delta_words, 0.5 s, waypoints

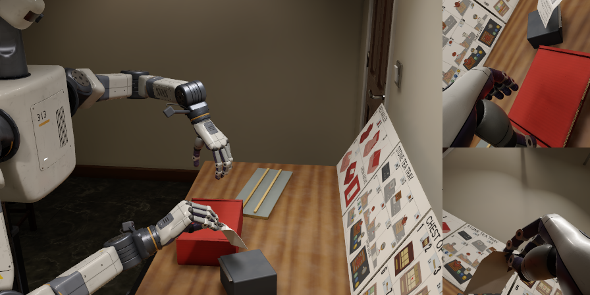R -35 595 1082, 87 37 32, 35 -93 13, 0, tips 19 45 122, 28 50 124, 2 49 125, -11 44 120, -28 49 110. L -52 575 1365, -11 99 8, -73 -13 67, 76, tips 15 -1 124, 21 -92 126, 4 -92 125, -13 -93 122, -28 -94 107. Base. Camera 786, -1 35 94, 100 2 0

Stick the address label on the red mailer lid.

R left 21 down 2 away 140 ccw 15t500521489i492487493m502493496r500501500l500500500 L right 0 open 1t500500500i500500500m500500500r500500500l500500500 B500500500
